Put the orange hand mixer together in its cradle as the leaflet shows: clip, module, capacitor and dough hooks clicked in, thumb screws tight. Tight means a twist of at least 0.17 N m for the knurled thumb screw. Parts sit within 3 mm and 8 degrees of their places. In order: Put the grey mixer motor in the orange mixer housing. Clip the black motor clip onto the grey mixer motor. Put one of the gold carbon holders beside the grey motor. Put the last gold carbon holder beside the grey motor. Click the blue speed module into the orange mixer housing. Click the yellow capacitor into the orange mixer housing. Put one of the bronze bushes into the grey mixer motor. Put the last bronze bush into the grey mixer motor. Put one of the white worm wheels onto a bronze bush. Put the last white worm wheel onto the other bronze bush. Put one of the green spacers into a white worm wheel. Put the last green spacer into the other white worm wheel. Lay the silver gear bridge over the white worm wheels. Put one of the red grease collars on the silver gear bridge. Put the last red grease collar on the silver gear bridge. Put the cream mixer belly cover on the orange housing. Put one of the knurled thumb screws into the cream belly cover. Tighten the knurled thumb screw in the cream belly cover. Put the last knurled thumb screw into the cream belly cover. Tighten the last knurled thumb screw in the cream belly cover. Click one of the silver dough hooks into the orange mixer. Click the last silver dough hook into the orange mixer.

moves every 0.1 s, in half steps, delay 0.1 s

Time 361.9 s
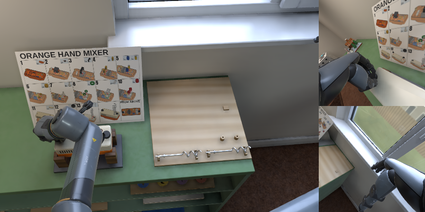C558 R629650394500600501460499591096t517487622i529606623m506607625r482607621e698663346 L425714355500600499587499451017t517469623i525436625m506437625r487460560e468645256

L501500502502584499500r500499498
L500500500500574500500
L500500500500568500500e499494517
L500500500500566500500r500499499
L498500501500564500500
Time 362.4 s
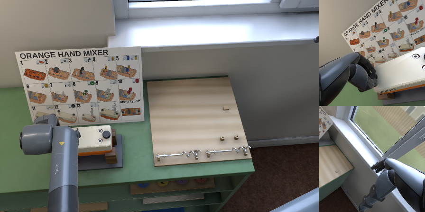C558 R629650394500600501460499592096t517487622i529606623m506607625r482607621e698663346 L424714355500600499529499404016t517470623i525437624m506437624r487459557e469645253

L498500501500564500500
L498500501500568500500
L498500501500574500500
L498500501500578500500
L498500501499576498500
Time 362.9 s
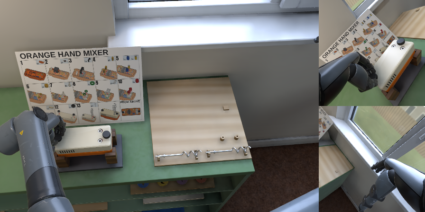C558 R629650394500600501460499592096t517487622i529606623m506607625r482607621e698663346 L424714355500600500468500405016t517470623i525437624m506438624r486458557e467649265

L498500501497570500500e509532604
L498500501498562501500
L500498503498552501500
L500500500497534500500
hold
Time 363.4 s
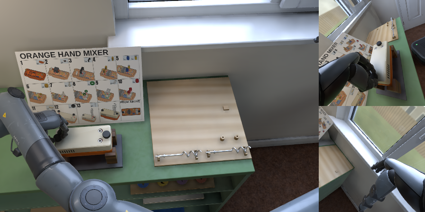C558 R629650394500600501460499592096t517487622i529606623m506607625r482607621e698663346 L424714355500600501419500441016t518470623i525437625m506438624r486458557e470658289

Lt500481494m500508497r500499500
hold
Lt499485495i499508497m500507497
Lt500494498i500503499m500503499
Lt501500500i500499500m500500499r500501500
Lt501501500m500499500
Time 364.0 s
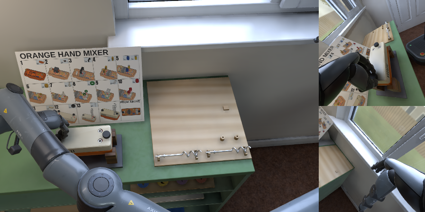C558 R629650394500600501460499592096t517487622i529606623m506607625r482607621e698663346 L424715355500600500416500446018t517471623i525436624m506437625r486457557e472659294

Lt500501500i500498500m500498500
Lt500502500i500498500m500497500
L502500499500500500500t499504500i501495500m500494500r500500501
Lt499505500m500494500r500501505
Lt499505500r500501505
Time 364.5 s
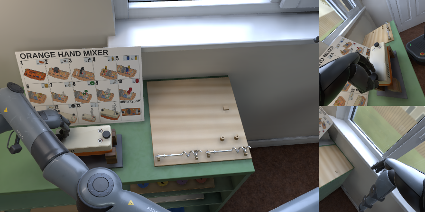C558 R629650394500600501460499592096t517487622i529606623m506607625r482607621e698663346 L424714355500600500416500446027t518475623i525432625m506432624r487458557e472659294

Lt499501500r500501505
L498500501500496500500r500501505
L498498501500480500500r500501505
L500498500500460500500
L502496496500444500500
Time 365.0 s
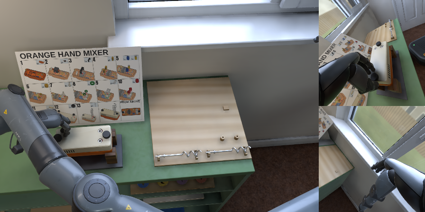C558 R629651394500600501460499592096t517487622i529606623m506607625r482607621e698663346 L424714356500600499422500437031t517477623i526430625m506429625r487460566e470658290

L502496496500424500500
L503496497501408502500
L504496499503406500500e505458397
L504496499503412500500
L503498500503418500500
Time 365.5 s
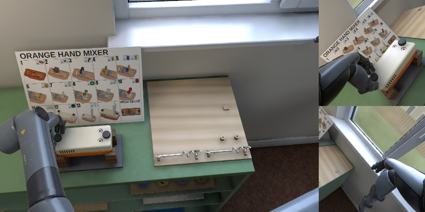C558 R629650394500600501460499591096t517487622i529606623m506607625r482607621e698663346 L424714355500600498485498401031t517477623i526430625m506429625r487460567e467648262

L501500502501422502500
L501500502501426502500
L503500503503428500500
L503500503503426500500
L501502502501422502500
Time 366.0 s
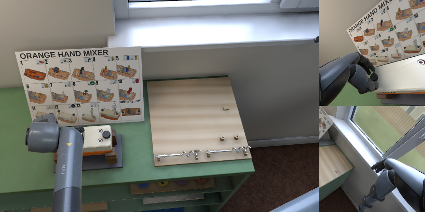C558 R629650394500600501460499592096t517487622i529606623m506607625r482607621e698663346 L425713355501600499553499415031t517477623i526430625m506429625r487460567e469646251

L500504500500410500500e498492531
L500504503500396500500
L500500503500392503500
L498502501498396501500
L500502500498434501500
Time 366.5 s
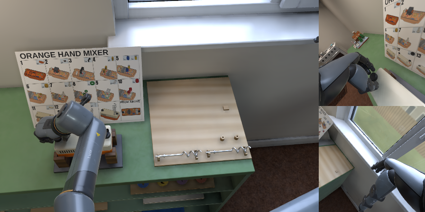C558 R629650394500600501460499592096t517487622i529606623m506607625r482607621e698663346 L425714355500600500599500488031t517477623i526430625m506429625r487460567e468644261

L502502499498476501500
L500500497
hold
L500500500499500498500
hold
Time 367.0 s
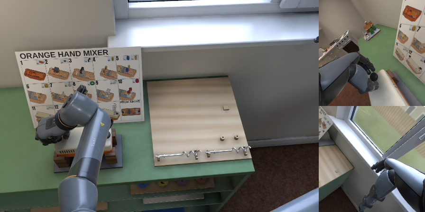C558 R629650394500600501460499592096t517487622i529606623m506607625r482607621e698663346 L425714355500600500600500508031t517477623i526430625m506429625r487460567e468644269

hold
Lt500498500i500502500m500503500
Lt500492500i500505500m500505500
Lt500496500m500505500
Lt500496500i500505500m500505500
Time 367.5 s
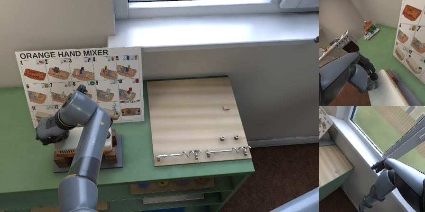C558 R629650394500600501460499592096t517487622i529606623m506607625r482607621e698663346 L425714355500600499600500508023t517473623i525433625m506433625r487460567e468644269

Lt500497500i500502500m500505500
Li500499500
Lt501496499i500503499m500502499
Lt502485496i499509498m500507497r500500498
L500500500t502479493i499513496m500510495r500500497
hold
L500500500500508500500t502480493i499512497m500511496r500500497
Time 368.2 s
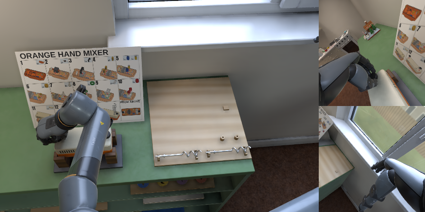C558 R629650394500600501460499592096t517487622i529606623m506607625r482607621e698663346 L425714355500600499600500508016t517469623i525436624m506437624r487460564e468644269

L500500500500546500500t503479493r500500497
L500500500502586499500r500500497
L502500499502606499500t503478492i499513496m500511495r500500497e504500422
L502500499500608500500t503475490i499514495m500512494r500500497
L503502500500596500500t503473489i499515494m500513494
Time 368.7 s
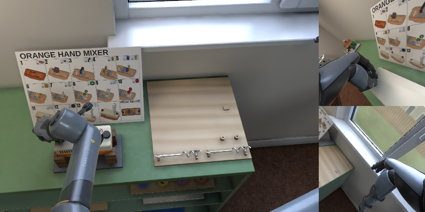C558 R629650394500600501460499591096t517487622i529606623m506607625r482607621e698663346 L424714355500600499585499447016t517469623i525436625m506438624r487460560e468645257

L501500502502586499500r500499498
L500500500502578499500t504472489i499515495
L500500500500572500500m500514494r500499499
L500500500498566501500r500499499
L500500500498564501500t504473489m500513494r500499499
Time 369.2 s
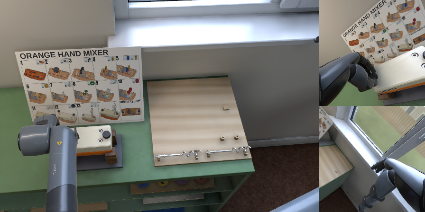C558 R629650394500600501460499592096t517487622i529606623m506607625r482607621e698663346 L424714355500600500526500404016t516469623i525437625m506438624r487459557e469645252

L500500500500566500500
L501500502499568498500t504475490i499514495m500512494r500499500
L501500502499572498500
L501500502500578500500t503476491m500511495e496522581
L501500502500578500500t503474490m500512495
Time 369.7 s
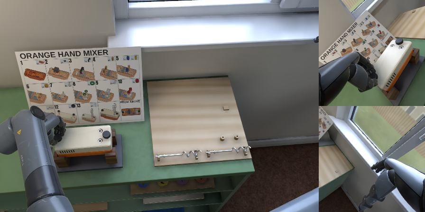C558 R629650394500600501460499592096t517487622i529606623m506607625r482607621e698663346 L424715355500600500464500407016t517470623i525437624m506438624r486457557e467649264

L500498500498576501500t503473489i499515495
L500498500497566500500
L500498500497556500500
L503498500498536501500t502474490i499515495
hold
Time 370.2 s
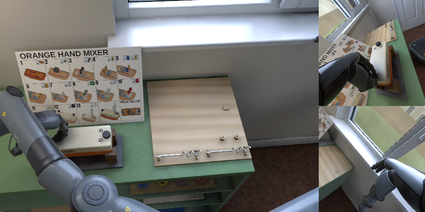C558 R629650394500600501460499592096t517487622i529606623m506607625r482607621e698663346 L424715355501600501418501443015t518469623i525436625m506439624r486457557e470658289

Lt501475491i499514495m500510495
Lt501476491
hold
Li499513496
L502498499t500481494i499510497m500508497
Lt500492498i500504499m500503499
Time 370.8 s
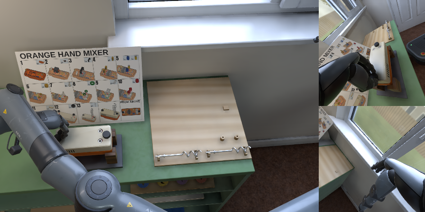C558 R629650394500600501460499592096t517487622i529606623m506607625r482607621e698663346 L424715355500600500416500445016t518470623i525436625m506439624r486457557e471659292

Lt500501500i500499500m500499500
Lt500501500i500499500m500499500
Lt500501500i500498500m500498500
Lt500501500i500498500m500498500
Lt500504500i500495500m500494500r500500501
Lt499505500m500493500r500501505
Lr500501505
Lt499501500r500501505
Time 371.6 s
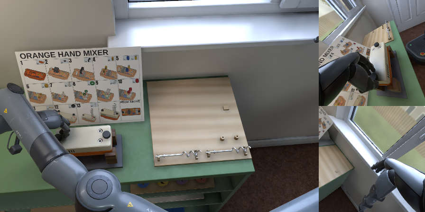C558 R629650394500600501460499592096t517487622i529606623m506607625r482607621e698663346 L424714355500600500416500445028t518476624i526431625m506432625r487458558e471659293

L497500500500498500500r500501505
L497500500500480500500r500501504
L500498500500458500500r500501503
L502496496500442500500
L502496496500422500500
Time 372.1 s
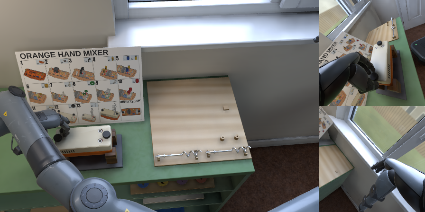C558 R629651395500600501460499592096t517487622i529606623m506607625r482607621e698663346 L424714355500600499425499433031t517477624i526430625m506429625r487459566e468656284

L503496497502408499500e496454386
L503496500503406500500
L503498500501410502500
L503498500503416500500
L503496500503424500500
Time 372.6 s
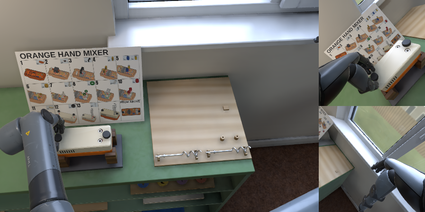C558 R629650394500600501460499592096t517487622i529606623m506607625r482607621e698663346 L424714354500600498495498400031t517477624i526430625m506429625r487460566e467647259

L503498500503426500500
L503500503501428502500
L503502503501424502500
L501502502501416502500
L500504500501408502500e498492534
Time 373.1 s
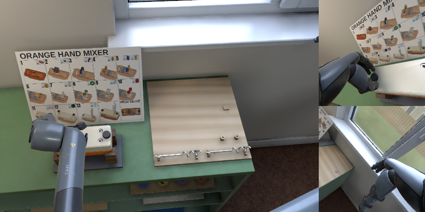C558 R629650394500600501460499592096t517487622i529606623m506607625r482607621e698663346 L425713355501600499560499420031t517477624i526430625m506429625r487460566e469646251

L500502503501402502500
L500500503501400502500
L498504501498400501500
L498504501497408500500
L500502500497444500500
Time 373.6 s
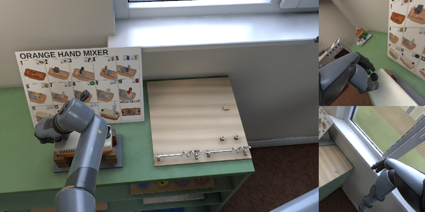C558 R629650394500600501460499592096t517487622i529606623m506607625r482607621e698663346 L424714355500600500600500497031t517477624i526430625m506429625r487460566e468644266

L502500499
hold
L500500497500500500500
L500500500
hold
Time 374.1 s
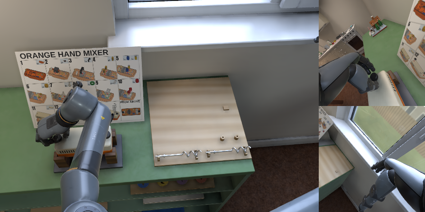C558 R629650394500600501460499592096t517487622i529606623m506607625r482607621e698663346 L425714355500600500598500521031t517477624i526430625m506429625r487460566e469645272

Lt500496500i500504500m500504500
Lt500495500i499506500m500505500
Lt500495500m500505500
Lt500496500i499506500m500505500
Lt500496500i500501500m500505500
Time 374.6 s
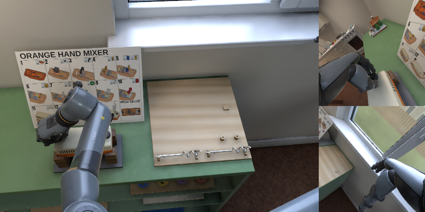C558 R629650394500600501460499592096t517487622i529606623m506607625r482607621e698663346 L425714355500600499598500521022t517473624i525435625m506434625r487460566e469645272

Lt500495499i500504499m500502499
L502500499t501485495i499509497m500505497r500500498
Lt502479493i499512496m500509496r500500497
hold
Lt502480493i499513496m500509496r500500497
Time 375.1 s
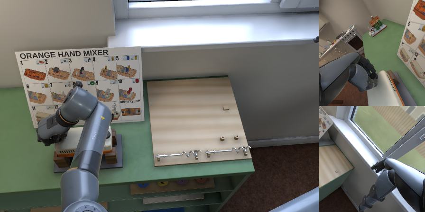C558 R629650394500600501460499592096t517487622i529606623m506607625r482607621e698663346 L425714355500600499598500521016t517470623i525436625m506437624r487460564e469645272

L499498498500510500500r500500497
L500500500500546500500e498494459
L502500499500580500500t503478493i499514496m500509497r500500497
L502498499502586499500t503475491i499515495m500510496
L500500500502576499500t502473489i499518494m500512495r500499497
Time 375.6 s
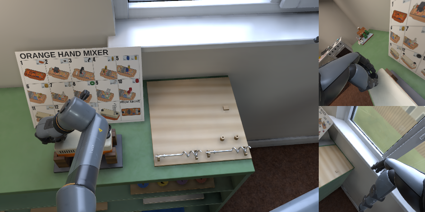C558 R629650394500600501460499591096t517487622i529606623m506607625r482607621e698663346 L425714354500600499598500482016t519469623i525435625m506438624r487460560e468644264

L501500502500570500500t500472488
L501500502500570500500r500499498
L501500502502570499500t498474489m500510495r500499499
L501500502500566500500
L503500503500550500500t496476491i499517494m500509496r500499499
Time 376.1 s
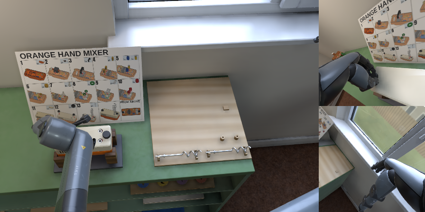C558 R628650394500600501460499591096t517487622i529606623m506607625r482607621e698663346 L424714354500600500568500427015t522468623i525435625m506439624r487458557e469646252

L503500503500534500500t495477491
L501500502500496500500t494478492m500507497
Lt493478491
hold
hold
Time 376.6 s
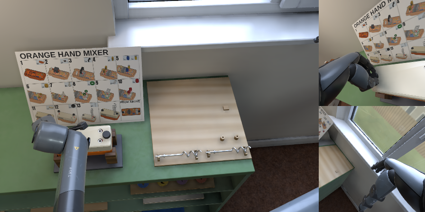C558 R629650394500600501460499591096t517487622i529606623m506607625r482607621e698663346 L424714354500600500560500420015t521469623i525435625m506440624r486457556e469646251

hold
Lt496481494i499513496m500505498
Lt498493498i500505499m500502499
L501500502t500501500i500499500m500499500
Lt500501500i500499500
Lt500501500i500498500m500498500
Lt500502500i500498500m500497500
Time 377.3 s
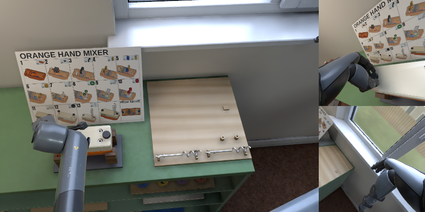C558 R629650394500600501460499592096t517487622i529606623m506607625r482607621e698663346 L424714354500600500559500419019t521472623i525434625m506439624r486457556e469646251

R500500500 Lt500504500i500495500m500493500r500500501
Lt498506500m500491500r500501505
L500500497t497504500
Li500500499m500497500r500501505
Lt498500500r500501505
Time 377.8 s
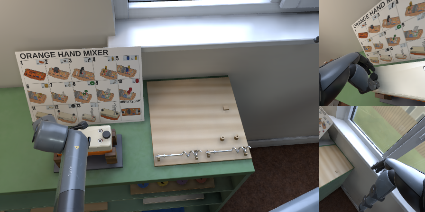C558 R629650394500600501460499592096t517487622i529606623m506607625r482607621e698663346 L424714354500600500559500419032t519477623i526429625m506429624r487458561e469646251

R498500501 Lr500501505
Lm500501501
R500500500
Lr500500501
hold
hold
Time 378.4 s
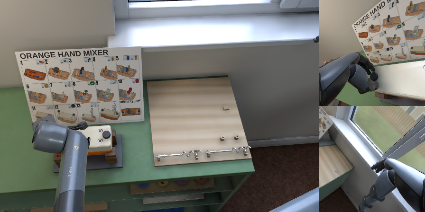C558 R628650394500600501460499592096t517487622i529606623m506607625r482607621e698663346 L424714354500600500559500419031t517477623i526430624m506430625r487460567e469646251

Lt500502500i500498500m500497500
hold
Li500498500m500498500
hold
R502500499 L503490503
L504474502500504500500
L514464501500512500500
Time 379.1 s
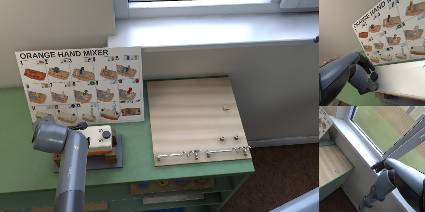C558 R628650394500600501460499592096t517487622i529606623m506607625r482607621e698663346 L424714354500600500559500420035t517479623i526427624m506427625r487460567e469646251

L531472502500524500500
L545486500500534500500
L551496500500538500500
L552498502500540500500
L554498503500540500500
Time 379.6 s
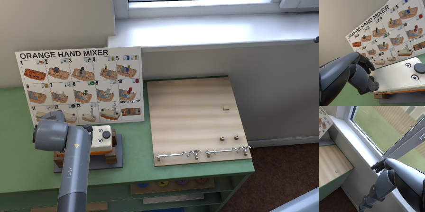C558 R629650394500600501460499592096t517487622i529606623m506607625r482607621e698663346 L433708355499600500539500408035t517479623i526427624m506427625r487460567e470645247

L552498502500538500500
L555498499500538500500
L555498499499538498500
L558498502499538498500
L561500502502538499500
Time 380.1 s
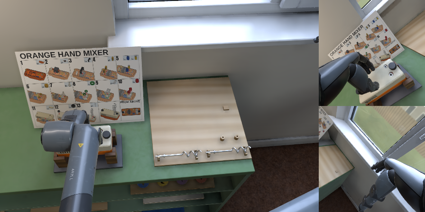C558 R629650394500600501460499592096t517487622i529606623m506607625r482607621e698663346 L448708355499600500503500400035t517479623i526427624m506427625r487460567e470645245

L562500501502540499500
L564498500499538498500
L568498501499538498500
L572498503500538500500
L576500502500538500500
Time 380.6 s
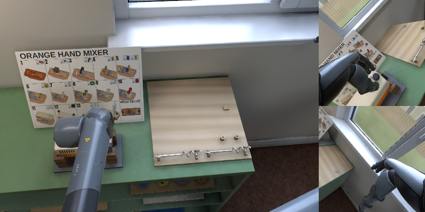C558 R629650394500600501460499592096t517487622i529606623m506607625r482607621e698663346 L465707355500600501468501405035t517479623i526427624m506427625r487460567e470644246

L585502503499538498500e499490517
L595504502500538497500e499488523
L602504504502534499500
L609508503500528500500
L609512503499520498500
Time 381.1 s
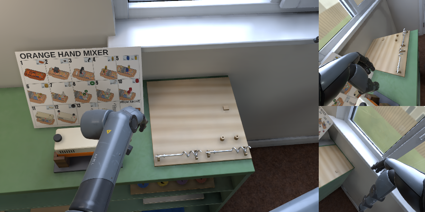C558 R629650394500600501460499592096t517487622i529606623m506607625r482607621e698663346 L489708356500600501438501422035t517479623i526427624m506427625r487460567e470643251

L609516503500512497500
L609518503
L607518504502498499500e502488536
L607522504502490499500e504486544
L606524502502480499500e504488547
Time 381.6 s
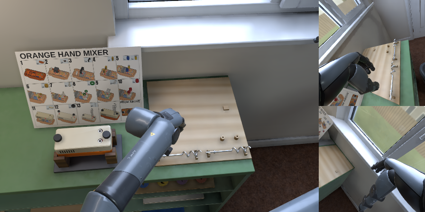C558 R629650394500600501460499592096t517487622i529606623m506607625r482607621e698663346 L518712357501600501431501428035t517479623i526427624m506427625r487460567e469641260

L599522503503480497500e512474556
L572516503503486497500e542422557
L533508501502490499500e561394542
L511502501501490502500e550422523
L513504499500490500500e530460519
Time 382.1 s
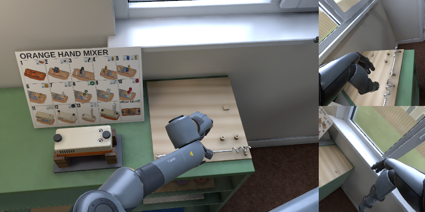C558 R629651394500600501460499592096t517487622i529606623m506607625r482607621e698663346 L539717358501600502441502419035t517479623i526427624m506427625r487460567e477626273

L516508497499492498500e516486518
L517508498499492498500e503500516
L521506500502492499500e499506517
L523506501502492499500e500506518
L525508502500490500500e506504524
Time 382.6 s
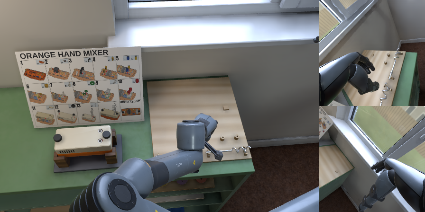C558 R628650394500600501460499592096t517487622i529606623m506607625r482607621e698663346 L543719357501600502448502415035t517479623i526427624m506427625r487460567e481621278

L548514503500480500500e517502549
L572520503502470499500e539490578
R501500502 L582522502502464499500e564482590
L579522502502460499500e571488590
L575522503502460499500e568504587
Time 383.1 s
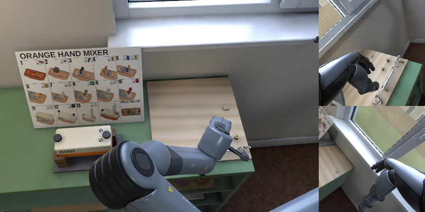C558 R628650394500600501460499592096t517487622i529606623m506607625r482607621e698663346 L558723358500600502467502406035t517479623i526427624m506427625r487460567e490619294

L571522502502460499500
L565522501502462499500e586506573
L561524500500466500500e585508564
L550526499500474500500
R500500500 L531526499500486500500
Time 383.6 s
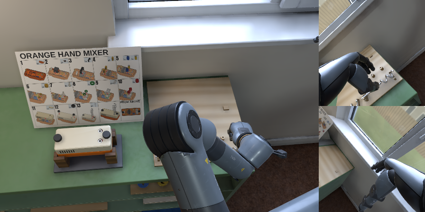C558 R629650394500600501460499592096t517487622i529606623m506607625r482607621e698663346 L577729358500600503502503400035t517479623i526427624m506427625r487460567e511621315

L513516499
hold
L500498500502500499500
hold
hold
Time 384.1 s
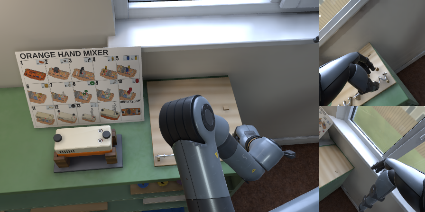C558 R628650394500600501460499592096t517487622i529606623m506607625r482607621e698663346 L581733358500600503509503400035t517479623i526427624m506427625r487460567e517624320

hold
R500500500
hold
L500500500
hold
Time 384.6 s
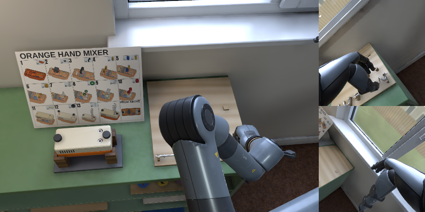C558 R629650394500600501460499592096t517487622i529606623m506607625r482607621e698663346 L581733358500600503509503400035t517479623i526427624m506427625r487460567e516624320

L500502500
L498516501501500502500
L497532500
L497538500
L497534500
L498530501
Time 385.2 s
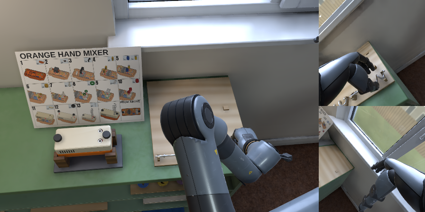C558 R629650394500600501460499592096t517487622i529606623m506607625r482607621e698663346 L581739358499600504508504400035t517479623i526427624m506427625r487460567e517628323

L500524500
L499516498
hold
L500500500
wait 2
Lt500494500i500505500m500506500
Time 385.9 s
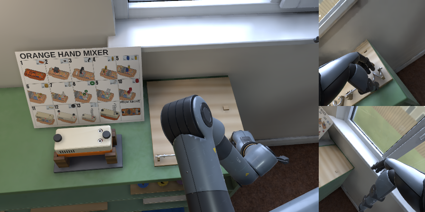C558 R629650394500600501460499592096t517487622i529606623m506607625r482607621e698663346 L580744358499600504508504400035t517479623i526427624m506427625r487460567e518633325

Lt500489500i499510500m500512500
Lt500497500i500501500m500502499
Lt501486496i500506498m500506497r500500498
Lt502475491i499511496m500511494r500500497
Lt504467486i499517495m500517493
